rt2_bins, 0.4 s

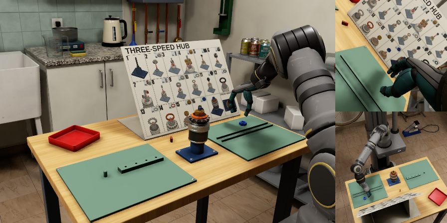R 552 -296 60, -1 0 -100, 99 17 -1, 35, tips 13 15 104, 20 63 105, 5 63 106. Base. Camera -108 461 422, 76 -54 -36, -57 -82 3

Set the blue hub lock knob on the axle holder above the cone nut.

0 133 109 113 129 128 138 144 128 128 128 128 128 128 128 128 128 128 128 128
